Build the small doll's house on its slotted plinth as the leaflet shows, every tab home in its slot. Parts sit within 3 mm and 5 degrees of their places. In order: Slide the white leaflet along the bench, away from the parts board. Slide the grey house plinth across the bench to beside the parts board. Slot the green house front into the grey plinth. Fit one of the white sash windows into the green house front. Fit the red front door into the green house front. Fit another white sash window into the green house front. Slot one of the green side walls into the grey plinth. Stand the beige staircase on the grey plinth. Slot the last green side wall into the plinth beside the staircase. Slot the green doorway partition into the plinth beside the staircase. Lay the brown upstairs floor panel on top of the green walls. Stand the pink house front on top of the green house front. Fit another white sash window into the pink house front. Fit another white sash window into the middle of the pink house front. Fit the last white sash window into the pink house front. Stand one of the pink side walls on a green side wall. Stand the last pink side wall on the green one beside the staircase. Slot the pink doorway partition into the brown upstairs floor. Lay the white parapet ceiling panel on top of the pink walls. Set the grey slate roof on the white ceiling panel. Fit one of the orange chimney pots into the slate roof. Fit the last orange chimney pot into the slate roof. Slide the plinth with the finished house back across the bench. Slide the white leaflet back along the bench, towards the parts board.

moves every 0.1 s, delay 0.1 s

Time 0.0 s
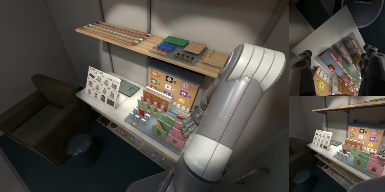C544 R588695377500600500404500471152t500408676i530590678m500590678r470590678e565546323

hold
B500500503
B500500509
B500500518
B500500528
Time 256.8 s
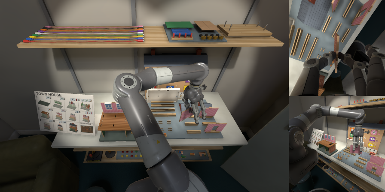C544 R573667395506600493548491413000t500487675i530595676m500509677r470598675e485587353

R449489494499489500500
R449489494499489500500
R448489495500489501500
R449490495500489501500
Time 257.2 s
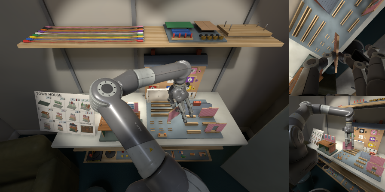C544 R550662392507600494562491422000t500487675i530595676m500509677r470598675e469582338

R450490494499489500500e475495464
R450490494499489500500e477497465
R449490494499489501500e480495465
R449490495500489501500
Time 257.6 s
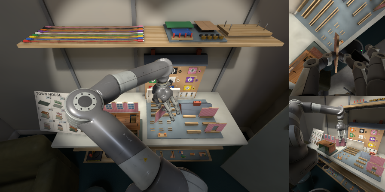C544 R527658390508600496575491434000t500487675i530595677m500509677r470598675e457580321

R449491495500489500500
R449492494499489500500
R449492494499488501500
R450492495500488501500
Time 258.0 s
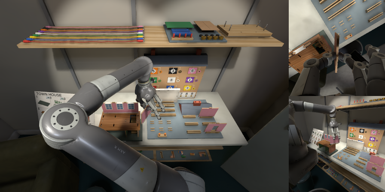C544 R504654388509600497585491448000t500487675i530595677m500509677r470598675e450578305

R450493495500489500500
R448494496500489500500
R448496496500489501500e494504480
R449498496499489501500
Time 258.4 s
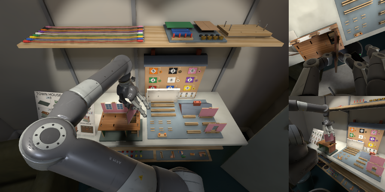C544 R480651386510600499593490464000t500487675i530595677m500509677r470598675e447577293

R448500497499489500500
R449502498500488500500
R449506498500488501500
R450509498499489501500
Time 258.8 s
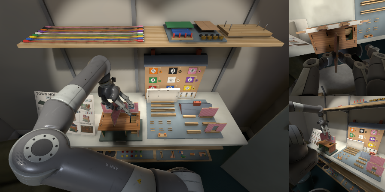C544 R457651384510599500598490481000t500487675i530595677m500509677r470598675e444580286

R452514498499490501500e493515499
R456517499499491501500e493516500
R466515499499492501500
R477511499500495501500
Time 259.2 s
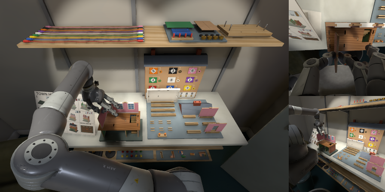C544 R435659384510599499599490498000t500487675i530595677m500509677r470598675e442586286

R489506500500498501500
R497501500500499501500
R501499500
hold
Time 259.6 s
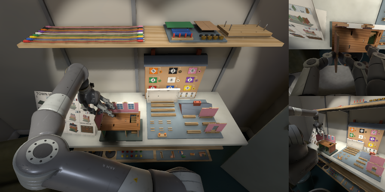C544 R432660384510600500600490500000t500487675i530595677m500509677r470598675e441587286

hold
hold
hold
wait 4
R500502506
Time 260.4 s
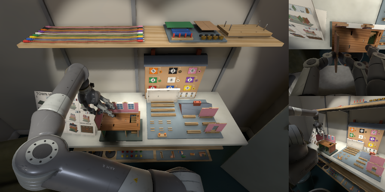C544 R432660383510600500600490500000t500487675i530595677m500509677r470598675e441587286

R500504512
R501504514
R501503512
R500505507
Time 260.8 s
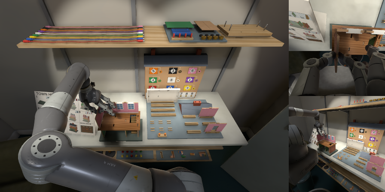C544 R432662387510600500600490500000t500487675i530595677m500509677r470598675e441588290

R500506502
R500504500
hold
Rt500521489m500468482r500499500
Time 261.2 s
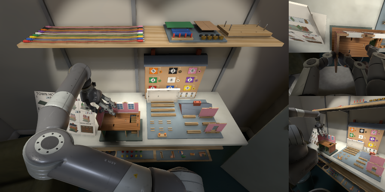C544 R432664389510600500600490500000t500487675i530595677m500509677r470598675e441590292

hold
R500501500
R501503500r500497501
R501506500
R500505500
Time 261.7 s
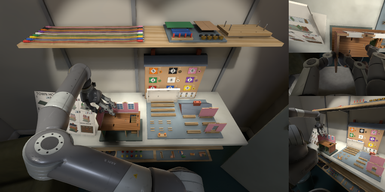C544 R432664389509600500600491500000t500487675i530595677m500509677r470597676e441590292

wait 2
Rt500516492m500475487
Rt500505498m500491497
R500500500t500499500m500501500
R500499500t500498500m500502500
R500495500t500497500m500503500
